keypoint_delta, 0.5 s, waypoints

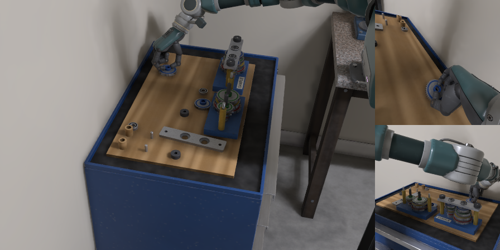R -39 812 1306, 6 98 -19, -92 -2 -38, 7, tips 18 31 107, 18 61 109, 7 43 69, -10 40 61, -21 40 55. Base. Camera 831, 2 62 78, 100 -3 0

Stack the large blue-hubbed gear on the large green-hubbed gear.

R551451437492500496505500501t501515492i503485491m500500495r500501496l500501497 B500500500
